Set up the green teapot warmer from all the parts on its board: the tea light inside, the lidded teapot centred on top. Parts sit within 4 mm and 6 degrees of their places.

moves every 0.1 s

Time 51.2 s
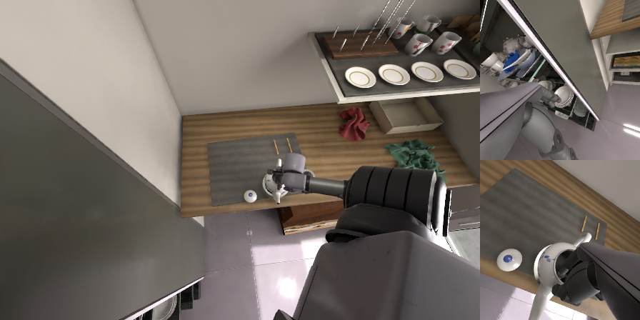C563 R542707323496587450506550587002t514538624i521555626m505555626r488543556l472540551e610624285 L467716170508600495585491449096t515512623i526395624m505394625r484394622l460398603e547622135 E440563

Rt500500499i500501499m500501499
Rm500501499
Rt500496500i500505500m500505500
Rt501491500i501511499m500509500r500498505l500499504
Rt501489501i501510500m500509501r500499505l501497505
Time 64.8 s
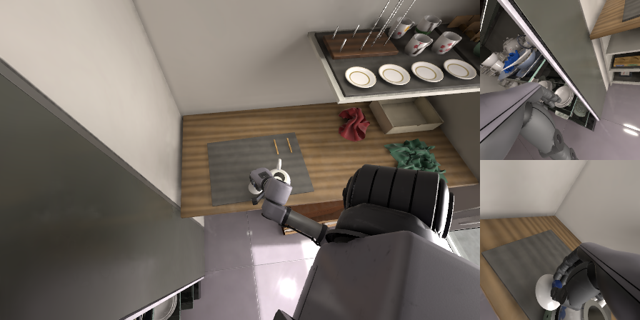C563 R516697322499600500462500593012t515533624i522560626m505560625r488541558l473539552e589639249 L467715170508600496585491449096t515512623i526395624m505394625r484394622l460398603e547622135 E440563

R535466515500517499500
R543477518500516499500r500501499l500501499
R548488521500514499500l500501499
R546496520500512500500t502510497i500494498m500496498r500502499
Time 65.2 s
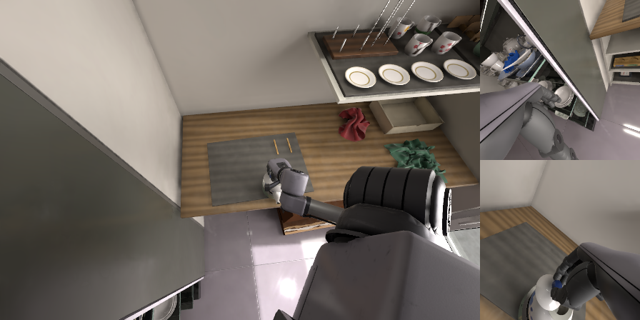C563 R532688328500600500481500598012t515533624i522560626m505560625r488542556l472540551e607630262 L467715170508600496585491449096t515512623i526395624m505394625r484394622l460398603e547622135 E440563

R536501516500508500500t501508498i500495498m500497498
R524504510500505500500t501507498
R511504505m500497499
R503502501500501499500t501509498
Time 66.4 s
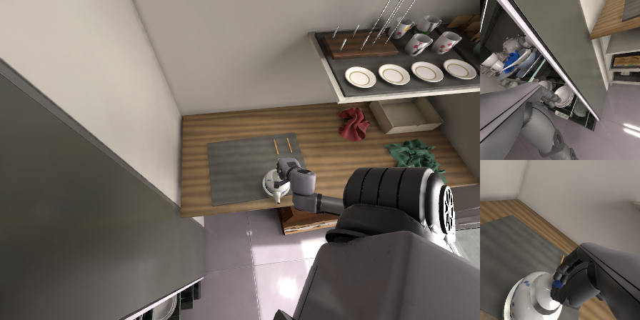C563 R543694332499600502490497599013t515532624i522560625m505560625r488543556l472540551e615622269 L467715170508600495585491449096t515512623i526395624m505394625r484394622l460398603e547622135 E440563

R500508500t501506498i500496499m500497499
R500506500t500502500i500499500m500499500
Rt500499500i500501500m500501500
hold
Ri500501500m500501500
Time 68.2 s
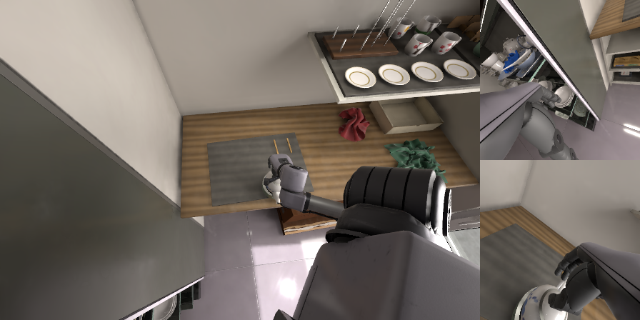C563 R530684332499600502490497599033t514523624i523570625m505571625r489540566l473538559e607629266 L467716170508600495585491449096t515512623i526395624m505394625r484394622l460398603e547622135 E440563

R452486500
R454488500
R463491499
R474495499
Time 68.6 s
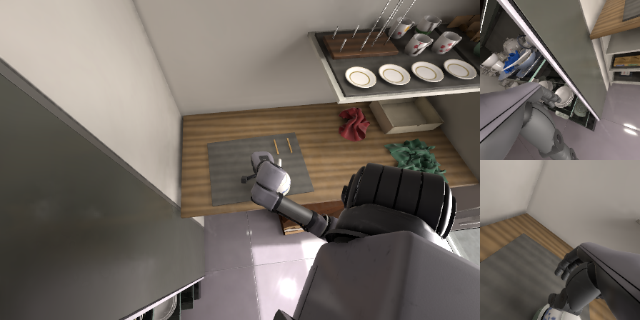C563 R514680332499600502490498599033t514523624i523570625m505571625r489540566l473538559e582644258 L467715170507600495585491449096t515512623i526395624m505394625r484394622l460398603e547622135 E440563

R486498500
hold
hold
R500500500
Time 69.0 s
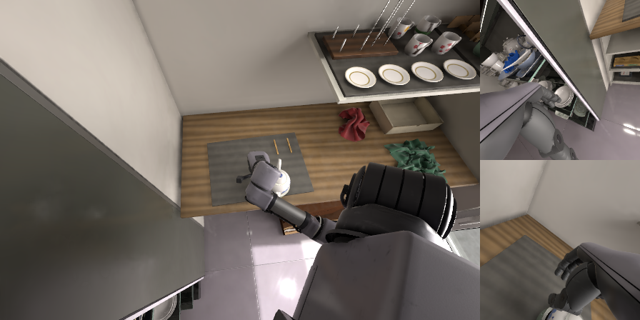C563 R511680332499600502490498599033t514523624i523570625m505571625r489540566l473538559e577646256 L467716170508600495585491449096t515512623i526395624m505394625r484394622l460398603e547622135 E440563

hold
hold
hold
hold
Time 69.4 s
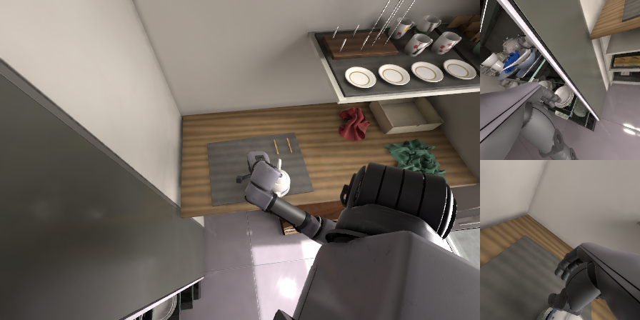C563 R510679332499600502490497599033t514523624i523570625m505571625r489540566l473538559e577646256 L467715170508600495585491449096t515512623i526395624m505394625r484394622l460398603e547622135 E440563

hold
hold
hold
hold
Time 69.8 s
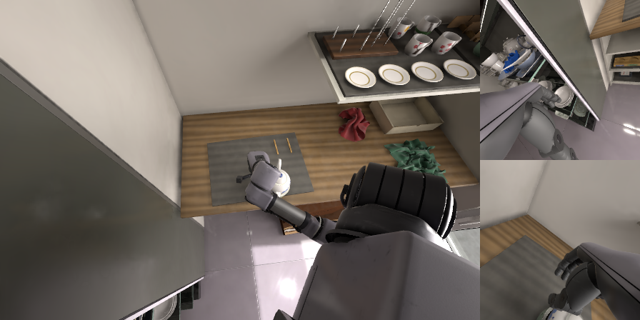C563 R510679332499600502490497599033t514523624i523570625m505571625r489540566l473538559e577646256 L467715170508600495585491449096t515512623i526395624m505394625r484394622l460398603e547622135 E440563

done
